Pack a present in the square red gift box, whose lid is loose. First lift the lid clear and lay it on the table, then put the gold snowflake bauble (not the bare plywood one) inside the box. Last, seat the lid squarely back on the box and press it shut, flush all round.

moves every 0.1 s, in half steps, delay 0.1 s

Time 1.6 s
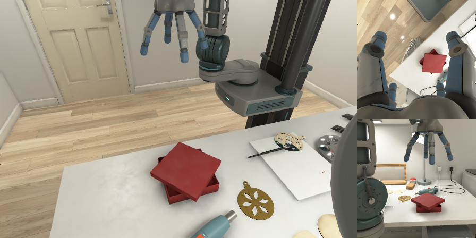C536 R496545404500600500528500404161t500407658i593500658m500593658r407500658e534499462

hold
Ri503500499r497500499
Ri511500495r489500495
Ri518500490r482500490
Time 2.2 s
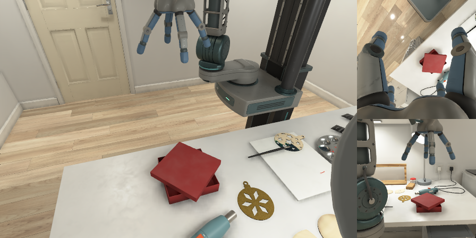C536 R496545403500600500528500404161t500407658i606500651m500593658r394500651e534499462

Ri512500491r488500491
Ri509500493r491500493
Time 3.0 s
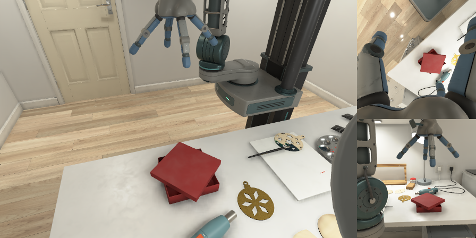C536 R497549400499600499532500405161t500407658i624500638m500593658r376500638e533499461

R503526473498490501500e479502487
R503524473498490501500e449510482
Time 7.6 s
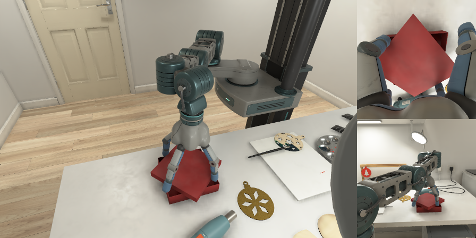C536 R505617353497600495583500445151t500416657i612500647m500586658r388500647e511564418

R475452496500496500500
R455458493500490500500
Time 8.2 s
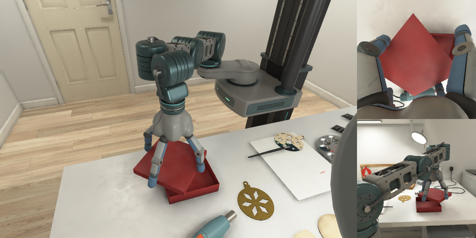C536 R491607351498600495590500457152t500416657i608500650m500586658r392500650e504554415

R397498484498462501500
R397498484499462503500
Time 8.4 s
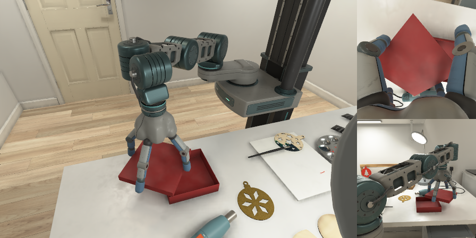C536 R481607349499600496595499470152t500416657i608500650m500586658r392500650e499553412

R407504485499466503500i499500501r501500501
R426516486499474503500
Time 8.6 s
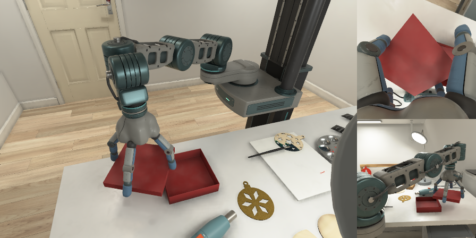C536 R470607347500600495599499484152t500416657i608500650m500586658r392500650e496552408

R449536490497484504500
R471560493
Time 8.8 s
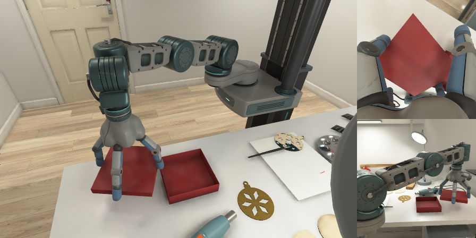C536 R462608346501600495600499494152t500416657i608500651m500586658r392500651e496552406

R485568497
R495558498i501500499r499500499
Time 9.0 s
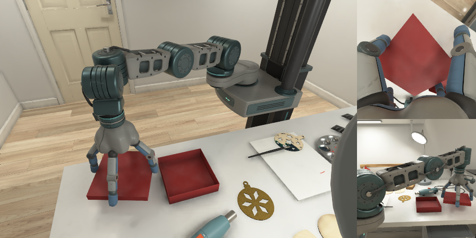C536 R459614345501600495600499497152t500416657i607500651m500586658r393500651e495558405

R499542498
R500532500500500500500
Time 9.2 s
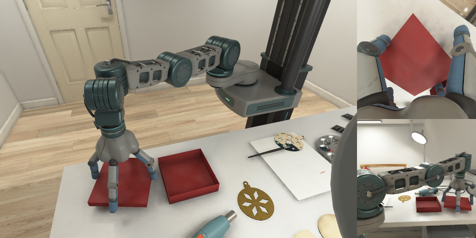C536 R458621345500600495600500497152t500416657i607500651m500586658r393500651e494565405

R500522500i499500500r501500500
hold
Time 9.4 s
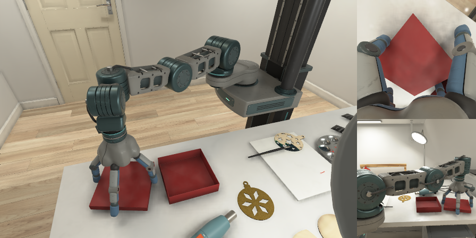C536 R458624345500600495600500497152t500416657i608500650m500586658r392500650e494569405

hold
hold
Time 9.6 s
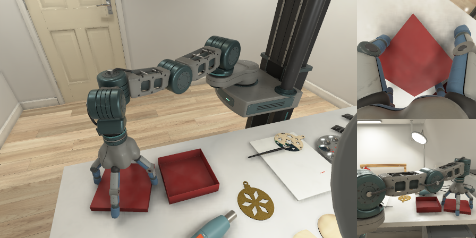C536 R458626345500600495600500497152t500416657i607500651m500586658r393500651e495570405

hold
Rt500503501m500496501
Rt500499500m500499500
Rt500498500m500502500
Rt500496500m500504500
Rt500492500i505500497m500507500r495500497
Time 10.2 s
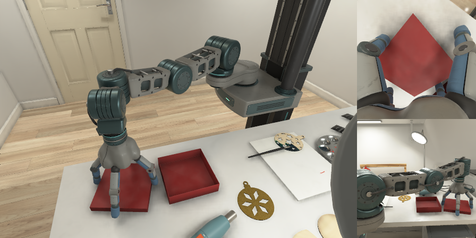C536 R458626345500600495600500497154t500414657i606500651m500587657r393500651e495570405

Ri510500494r490500494
Ri511500493m500503500r487500491
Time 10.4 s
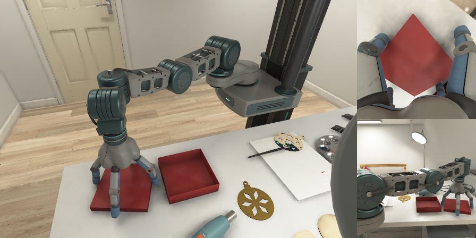C536 R458626345500600495600500497161t500410657i607500650m500591657r393500650e495570405

Ri511500491r489500492
R500492500i508500493r492500494
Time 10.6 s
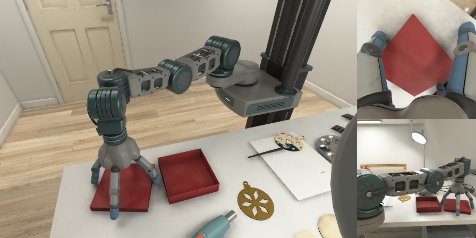C536 R458626345500600495600500497161t500406657i615500646m500594657r385500645e495570405

R500476500r495500496
R500458500i503500497
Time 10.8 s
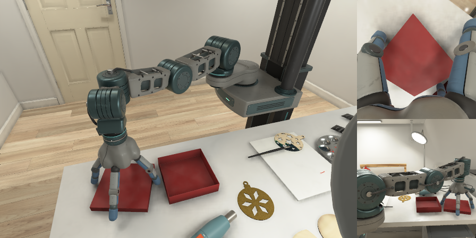C536 R458625345500600495600500497161t500406657i621500641m500594657r379500641e495569405

R501446502t500501500
R501448502r499500499
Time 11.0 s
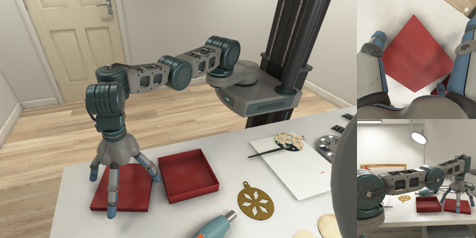C536 R458621345500600495600500497161t500406657i623500639m500594657r377500639e494565405

R498458501
R500474500
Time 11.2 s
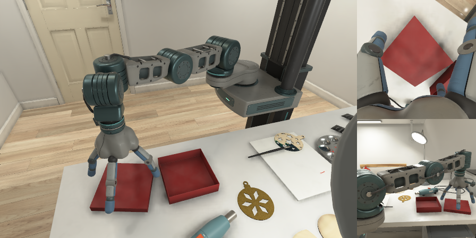C536 R458615345500600494600500497161t500407657i624500638m500594657r377500639e495560405

hold
R500498500
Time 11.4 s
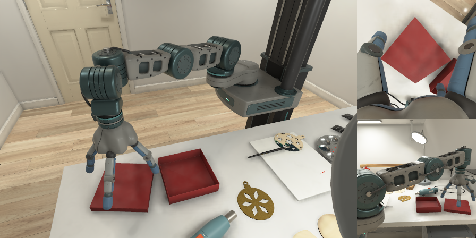C536 R458612345500600494600500497161t500407657i624500638m500594657r376500639e495556405

hold
hold
